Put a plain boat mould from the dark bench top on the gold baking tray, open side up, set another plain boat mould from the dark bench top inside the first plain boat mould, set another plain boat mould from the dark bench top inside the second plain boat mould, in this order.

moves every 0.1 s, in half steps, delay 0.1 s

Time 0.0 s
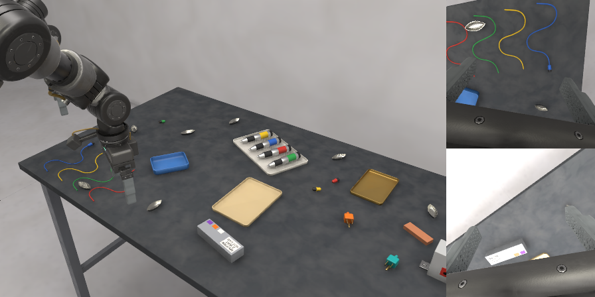C532 R441645444500600500453500588110e425537392 L374637538500600500452500588110e316543535

hold
B504500504
B515500514
B530501527
L504504506 B544502539
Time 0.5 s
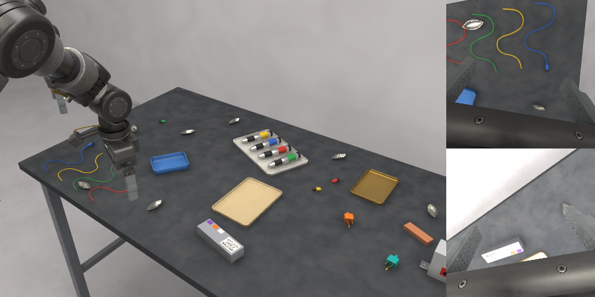C532 R442644448501600500450500587110e427537395 L372636541500600501450500587110e316543537

R508506512 L506508510 B554502547
B559503551
B560503554
B555503549
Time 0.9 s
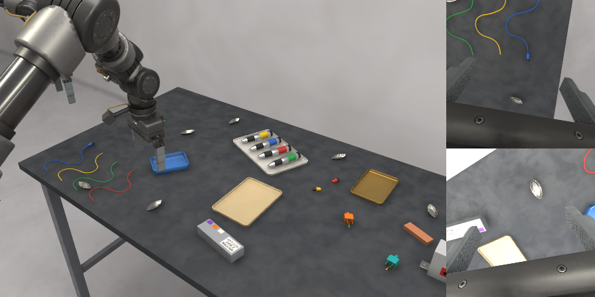C532 R453645479500600500438500579110e443537420 L370637560500600500438500579110e314543546

B547502541
B535501531
R498498494 B520501517
R498496490 L500494492
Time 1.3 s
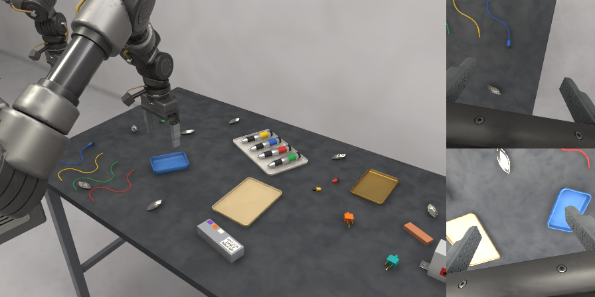C532 R457646503500600499430500571110e455537446 L366638575500600500430500571110e312543554

hold
L498494492
hold
hold
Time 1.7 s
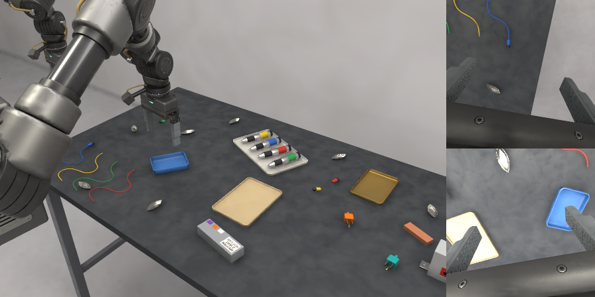C532 R457645502500600500430500571110e457537448 L366637573500600500430500571110e312543555

hold
hold
hold
hold
